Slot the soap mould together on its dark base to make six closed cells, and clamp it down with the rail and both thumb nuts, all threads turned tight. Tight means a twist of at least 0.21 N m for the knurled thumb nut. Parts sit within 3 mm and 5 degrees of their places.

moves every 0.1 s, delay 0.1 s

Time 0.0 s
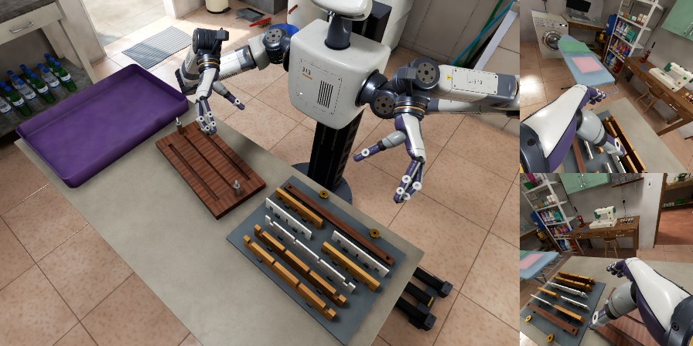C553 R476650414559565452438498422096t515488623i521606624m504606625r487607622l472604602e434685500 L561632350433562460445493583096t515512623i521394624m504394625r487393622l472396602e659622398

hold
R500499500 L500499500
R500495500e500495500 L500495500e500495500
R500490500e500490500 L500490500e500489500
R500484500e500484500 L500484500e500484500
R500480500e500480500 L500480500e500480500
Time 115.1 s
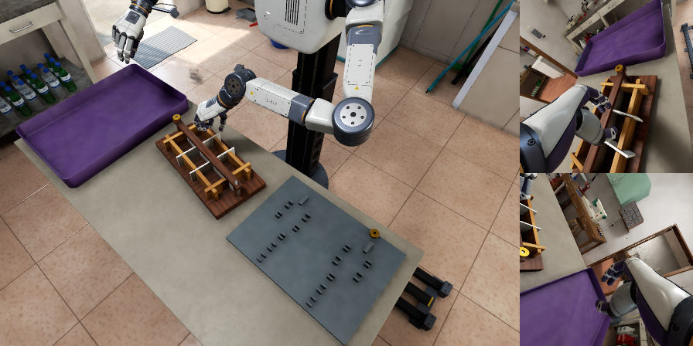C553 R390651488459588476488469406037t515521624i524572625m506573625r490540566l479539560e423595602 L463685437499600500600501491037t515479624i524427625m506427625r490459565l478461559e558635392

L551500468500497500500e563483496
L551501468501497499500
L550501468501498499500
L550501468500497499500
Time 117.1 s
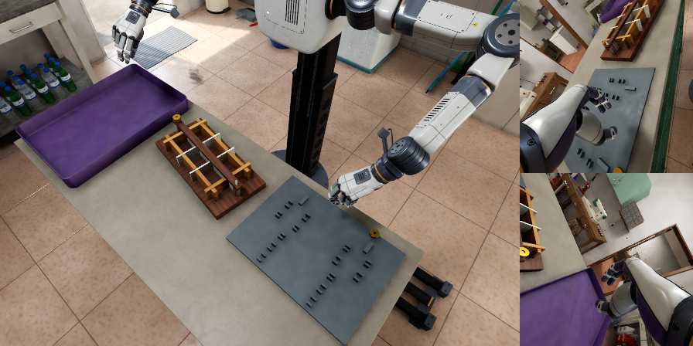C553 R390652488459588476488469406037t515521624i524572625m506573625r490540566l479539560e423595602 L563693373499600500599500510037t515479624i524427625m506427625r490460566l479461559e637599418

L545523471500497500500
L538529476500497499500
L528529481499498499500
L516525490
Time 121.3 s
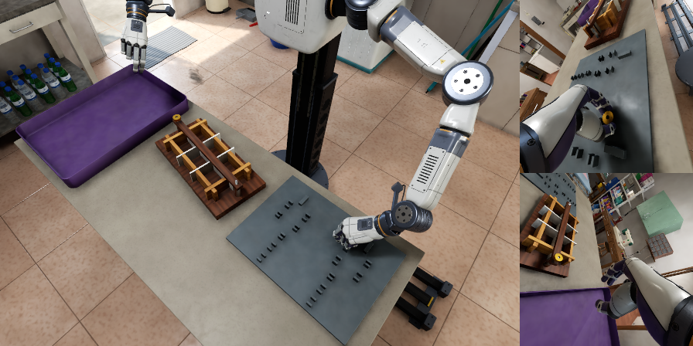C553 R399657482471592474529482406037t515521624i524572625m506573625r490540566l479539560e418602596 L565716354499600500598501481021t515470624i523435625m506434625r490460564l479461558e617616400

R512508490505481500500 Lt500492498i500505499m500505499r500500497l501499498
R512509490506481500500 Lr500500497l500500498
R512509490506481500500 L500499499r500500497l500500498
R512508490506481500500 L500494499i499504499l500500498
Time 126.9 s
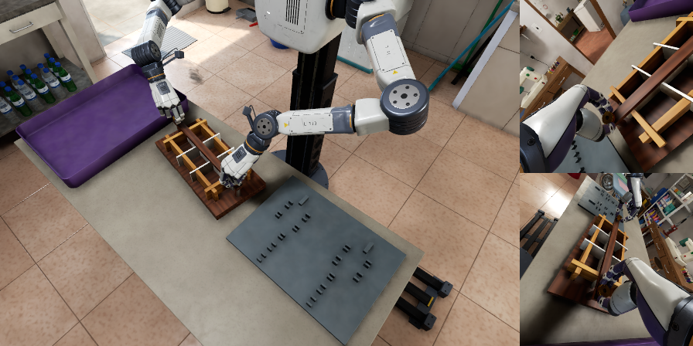C553 R425694462500600501546501411020t514529624i523564625m507565625r490540560l479540554e411641562 L481695393500600500592500538019t514470624i524437625m506435625r490457556l478458551e579618386

R500500500499535500500e521528514 L501501501501535500500
R500500500499530500500l500501498e523530508 L500500501500530501500
R500500500500526500500e522529503 L500500500500525501500
R500500500500525500500r499501499 L500501500500524500500t503486496i499505499
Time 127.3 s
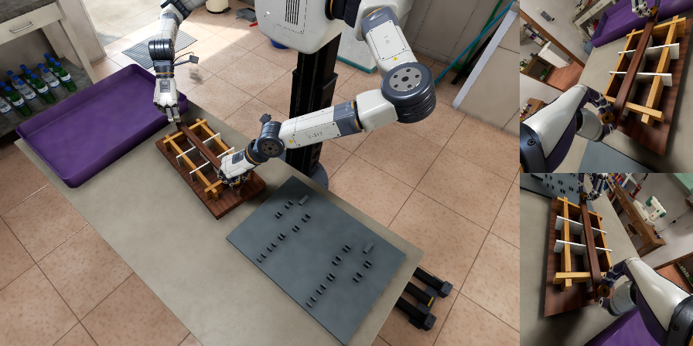C553 R425694462500600500502500400020t514529624i523563625m507565625r490541557l479540552e418649568 L481695393500600500600500494019t513470624i524437625m506435625r490457556l478458551e577607385

R500500500500525501500 L500500500500524500500t503488496i499504499m500507497e501517501
R500500500500528501500 L500500500500528500500t502487496m500508497e503532503
R500500500501535500500r500502499l500501499 L500501500500535500500t501485496i499505499e498541505
R500500500501541500500 L501500501500543500500t501486497m500507498e488538506
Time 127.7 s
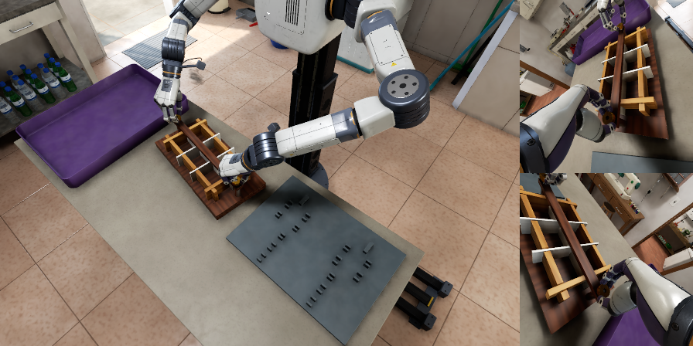C553 R425694462500600499465500406020t515529624i523564625m507565625r490542557l478541551e425658567 L481695393500600500591500459020t515470624i523437625m506435625r490457556l478458551e576611385

R500500500500544500500e531534472 L501501501500549500500t500486496
R500500500500545500500t501511497m499495498 L500501501500556500500m500508497
R500500501500538500500t501505499i500498499m500498499 L500501501500556500500t501486496
R500500501501526501500t500499500i500501500m500501500 L500501501500551500500e449501505
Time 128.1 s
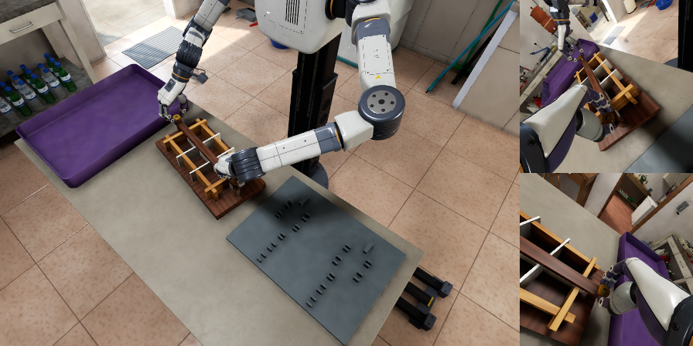C553 R425694462501600499423500436020t515529624i523564625m506565625r490543556l478542551e436670558 L481695393499600500554500416020t514471624i523437625m506435625r490457556l478458551e567623387

R500500501501514501500t500497500i500503500m500502500 L500500501499539500500i500504499m500507498
R500500501501506500500t500496500i500504500m500504500 L500500501499527499500
L500500501499515499500
Ri500502500m500502500r500499501l500499501
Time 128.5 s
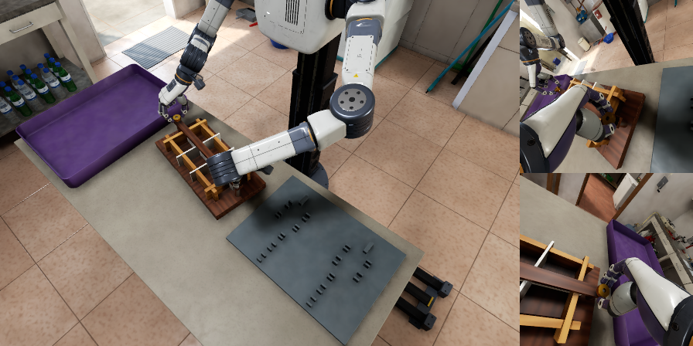C553 R425694462500600500409500458027t514526624i523567625m506568625r490543556l478542551e441675551 L481695393499600501498501400020t515472625i524438625m506436625r490457556l478458551e552623389

Ri500502500r500499502l500500503
Rt500499500m500501500r500498506l500499503
Rr500498505l501498505
Rr500497504l501499503 Lt500489497i500502499m500504498
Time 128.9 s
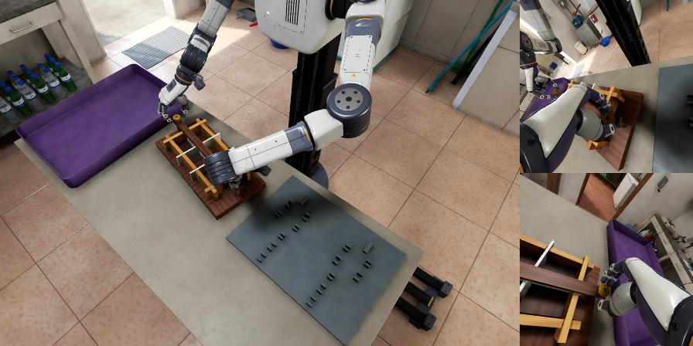C553 R425694462500600500409500458030t514525624i524569625m506570625r490542558l478541553e441675551 L481695393499600501495501400020t515472625i524438625m506436625r490457556l478458551e550623389

Rr500498503 Lt500498500i500501500m500501500
Rr500500502l500500502 Lt500501500i500498500m500498500
Rr500500502 Lt500503500i500496500m500496500
R500500500500498500500 L500500500499498500500t500505499i500492500m500493500r500500501l500501501
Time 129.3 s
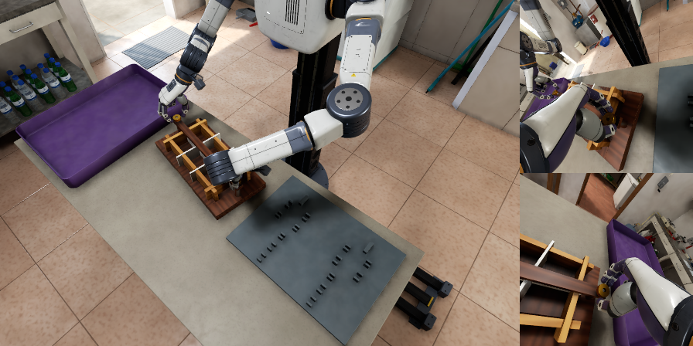C553 R425694462500600500409500458031t514524624i524570625m506570625r490539563l478540556e441675551 L481694393499600501495501400022t515474625i524437625m506436625r490457556l478458551e550623389

R500500500500493500500r500500502l500500502 L500500500499493500500m500495500r500502504l500502503
R500500500500484500500r500501501 L500500499500485500500r500501503l501502506
R500500500500471500500r500501501 L500500499500472500500t500499500r500502506l501501503
R499500500500459500500l501499501 L500500500500459500500l501502503e539498494
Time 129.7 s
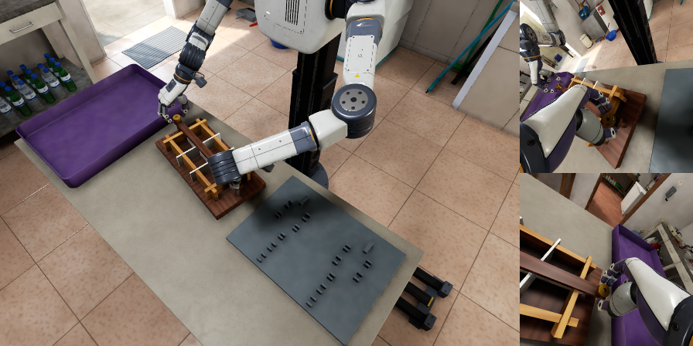C553 R425695462500600500417500445031t514524624i524570625m506570625r490540566l478540559e439673553 L481695393499600500509500400034t515478624i524430625m506430625r490458559l478460555e553623389

R499500501500449500500 L501499500500448500500r500500504l501501503
R499499501499445500500 L501499500501444500500r500500502l500501504
R500499500499448499500 L500499500501448501500r500500502l500500502e544489498
R499499499499452499500e469462509 L499500499500452501500r500500502l500500501e531479497
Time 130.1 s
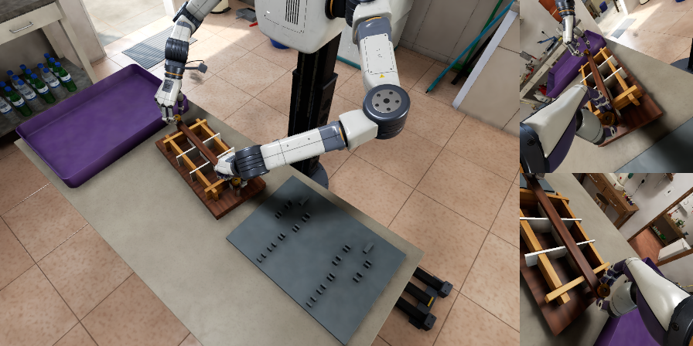C553 R425695462499600501470501405031t514524624i524570625m506570625r490540566l479539560e427661566 L481694393500600500570500429032t515477624i524430625m506430625r490459564l479461559e569622387

R499499499499458499500 L499500499500457501500r500500502
R498499500499464499500 L500500500500463501500
R499500500499468499500 L500500501500468501500
R500500500500469499500 L500499501500470500500e508500501
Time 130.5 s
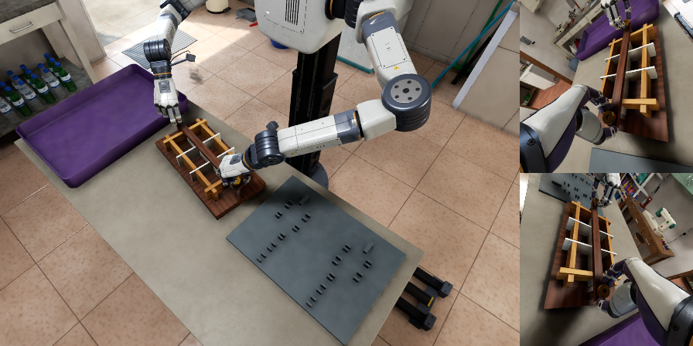C553 R425694462499600500520500402031t514524624i524570625m506570625r490540566l479539560e418649567 L481695393500600500596500472032t515477624i524430625m506430625r490460566l479461559e579615386

R500500500500468500500 L500500502501468500500e512520505
R500500500500464500500 L500501501501464500500e514536509
R500500499500461500500 L500500499500461500500e510544512
R500500499500456500500 L499499498499456500500e500544513
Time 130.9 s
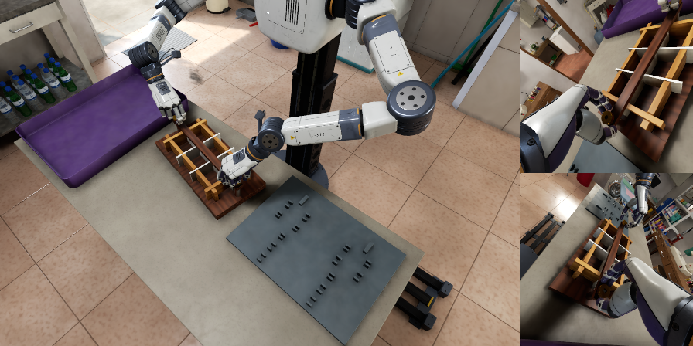C553 R425695462500600500566500424031t514524624i524570625m506570625r490540566l479539560e415648560 L481695394500600501598500521032t515477624i524430625m506430625r490460566l479461559e583620387

R500500500500449500500 L499500498499448500500
R499500500500446500500t501504501i500496501m500496501 L499500499500444500500t500495500i500505500m500505500
R499500500501447500500 L499500500500446500500
R499500499501457500500i500495500m500495500 L499500500499456500500i500505500m500505500e466520506
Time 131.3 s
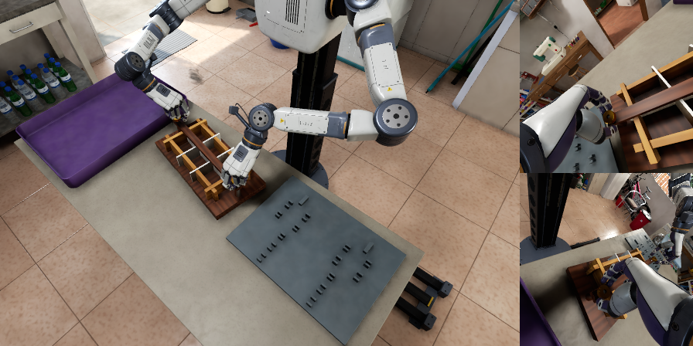C553 R425694462500600499599500483028t515526624i524568626m506569625r490540566l479539560e413648544 L481694393499600501561500579028t515474624i524432626m506432625r490460566l479461559e579636392

R500500499501470500500t500503499i500498499m500499499 L500501500499470499500i499501500m500501500
R501500500500485501500t500509497i500496498m500497498r500500498l500500498 L500501500500485499500t501490497i499505498m500505498r500500498l500499499
R501500501500500501500t501514496i499494498m500495498r500500497 L500500501500500499500t502482494i498509497m499508496r500500497l501500497
R501500501500516500500t501518494i499492497m499493497l501500497 L500500501500516499500t502481494i499509497l501500497
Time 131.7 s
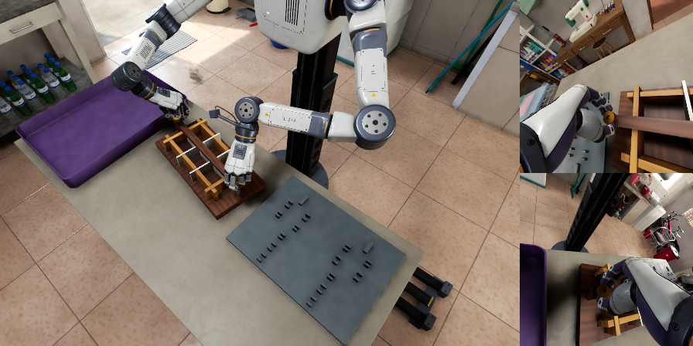C553 R424695462500600500598500518023t516528624i524565625m506566625r490540565l479539559e413646533 L481695393499600500530500595022t515472624i524434625m506434625r490460566l479461559e570641394

R501500501501531500500t502523492i498490497m499491497r500500497 L500500500499531500500t502481494i499510497m500508497r500500497l501499497
R501500501500544500500r500500497l501501497 L500500500500544500500t502480493i499511497m500508497r500500497l501500498e533478492
R501500500500554500500t504523492i498489497m500491497r500500497e502502549 L501500501500553500500t503478493i498512497m500509497r500500497l500500498
R501499500500555500500i499489497r500500497l500500498 L500500501500555500500t503479493r500500497l500500498e526467491
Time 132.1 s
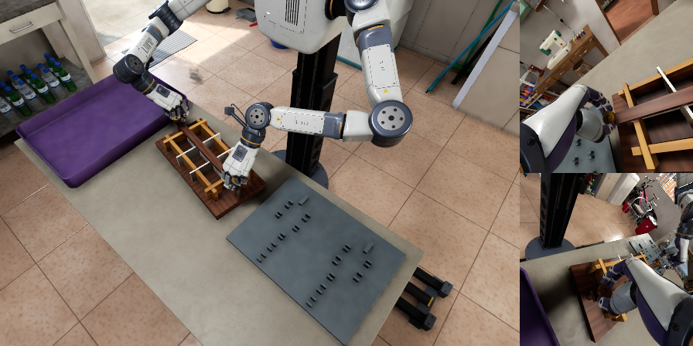C553 R424695462500600500598500482019t514530624i523564624m506564624r490540562l479539556e413648542 L481695393500600500562500578019t514470624i524435625m506436624r490460562l479460555e577637392

R501499500500550500500t504521493i499490497m500492497r500500497l500500498 L500500501500550501500t503481494l500500498
R500500500499543500500t503519494i499491497m500493497l500500498 L500500501501543501500t502484495i499511497m500508498r500499497l500499498
R500500500499540500500t503516495i499493498m500495498r500501498l500501498 L500500501501539501500t502487496i499508498m500506498l500499498
R501499500499537500500t503514496i499494498e510505525 L500500501500536500500t502489497i499507498m500505498
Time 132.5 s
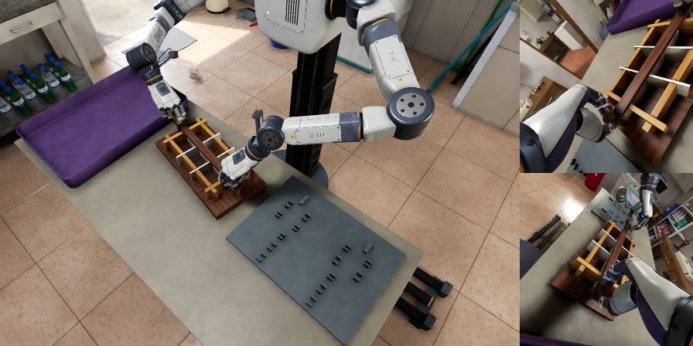C553 R425695462500600501560501420019t514529624i524564625m506563624r491540558l479540553e414648558 L481695393500600500599500515019t514470624i523435625m506436625r491459558l479460553e584626389

R501499500499536500500t503513497i499494499m500496499l500501499e517517519 L500500501500535500500t502490497i499506498m500504498r499499498l500499499
R501500500499535500500r499501499l500501499e526528513 L500500501500535500500t501491497
R501500500500538500500e531534508 L500500501500538500500m500503499r499499499l500499499
R500500501500542500500t503512497r499501499l500501499 L500500501500542501500t502488497i500507498m500504499r500498499e480521503
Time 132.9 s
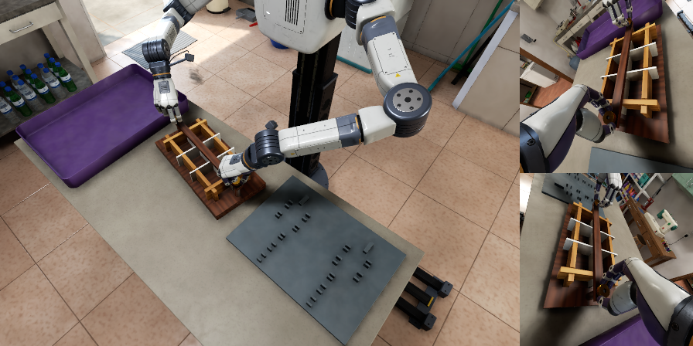C553 R425695462500600500516500401020t515529624i524564625m506564625r490541557l478541552e420653566 L481695393500600500595500468020t515471624i523435625m506436624r490458556l478459551e581621388

R500500500500546501500t503510497i499495498m500496498r500502499e531533496 L500500501500546501500t502484495i499509498m500506498
R500500500500552501500t503509498m500497499 L500500501500552500500t502482494i499510497m500507497r500499500
R500500500500556500500t502508498i499495499 L500500501500557500500
R500500500500554500500t503510498i499495499 L500500502500554500500t502482495m500507498
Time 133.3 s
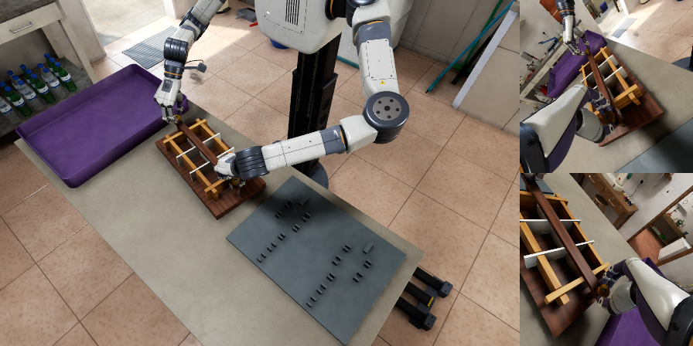C553 R425695462500600500452500412021t515529624i524565625m506564624r490543556l478542551e433666565 L481695393499600500555500417019t514470624i524436625m506437624r490457556l478458551e571628388

R500500500501547501500t502508498i499496499 L500500502500547499500t502488497i499506499m500504499
R501500501501535501500t500503500i500499500m500499500 L500500501499535499500t500496499i500501500m500501500
R501500501501522501500t500499500i500501500m500502500 L500500501499522499500t500500499i500498500m500498500
R501500501501511500500t500497500i500504500m500504500 L501500501t500502500i500496500m500496500
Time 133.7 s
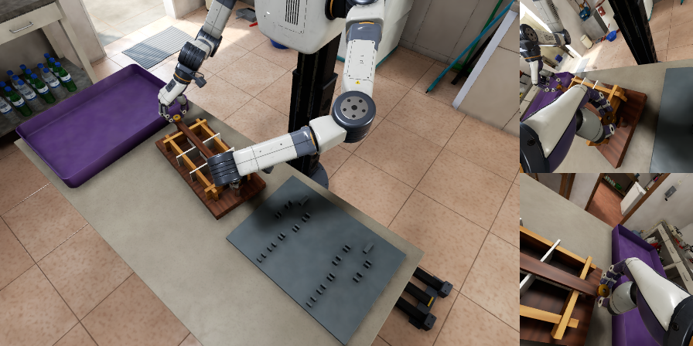C553 R425695462500600499412500452022t515528625i524565625m506565625r490543556l478542551e446678553 L481695393499600501501501400021t515472624i524436625m506437625r490457556l478458551e553629390

Rt500496500i500504500m500504500 Lt500502500i500496500m500495500
R500500500
Rt500497500r500499502l500499501 L500500500500500500500
Ri500501500m500501500r500498506l501498505
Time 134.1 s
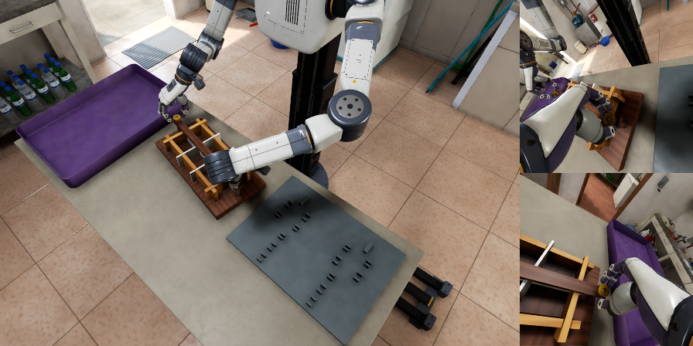C553 R425695462500600500409500458029t515525625i524569625m506569625r490543556l478542551e448679550 L481695393499600500496500400028t515475624i524432625m506432625r490457556l478458551e551629391

Rm500501500r500499505l500499504
R500500500500496500500r500499503l501498504 L500500500500497500500t499500499
R500500500500490500500r500500502l501498503 L500500500500491500500
R500500500500479500500r500500502l501499503 L500500499500479500500t499499499e520499496
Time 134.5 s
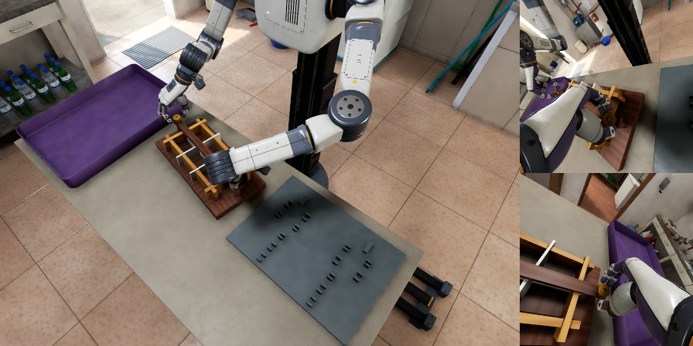C553 R425695462500600500411500455032t515523624i524570625m506570625r490541561l478539556e448679550 L481695393499600501498501400029t514475624i524432625m506432625r490457556l478458551e551629391

R500500500500467500500r500500502 L501500499500466500500t500499500
R500500501500455500500r500500502 L501500500500455500500r500500501l500500501
R500500501499446500500r500500502l500500502 L501500500500446500500e552498496
R499499501499444500500r500500502 L500500500500444500500i500499500r500501501l500501501
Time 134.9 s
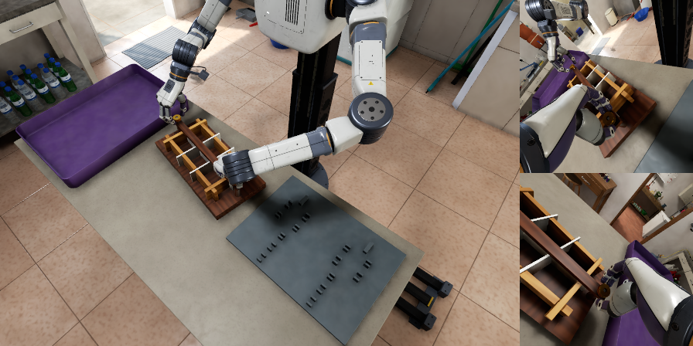C553 R425695462500600501443501418032t515523624i524570625m506570625r490541564l479539558e440673559 L481695393500600500546500411028t514475623i524432625m506432625r490457556l478458551e562629389

R499499500499448499500 L500499500500448501500t501501501m500499500r500502503l500500503
R499499500499452499500r500499501 L500500500500452501500t501502501i500499500r500501503l500501504
R499499499499456499500 L500500500500456501500i500499500m501498501r500502507l501501503
R499499499499459499500 L500500501501459501500l501502504e519500503
